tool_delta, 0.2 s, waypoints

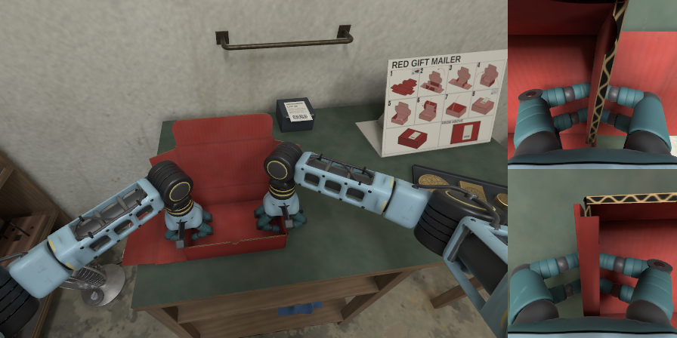R 67 596 327, 2 99 -17, -99 0 -11, 8, tips 19 -14 106, 19 10 103, -19 11 103, -19 -12 103. L -162 602 313, 1 100 1, -99 1 -13, 0, tips 19 5 107, 19 -7 107, -19 -5 107, -19 8 107. Base. Camera 595, 0 74 67, 100 0 0

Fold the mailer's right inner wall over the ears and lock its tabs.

R497498515500505500496t500500499i500496498m500496499r500500500 L500501506499501500501t500491494i500514490m500513489r500487490 B500500500
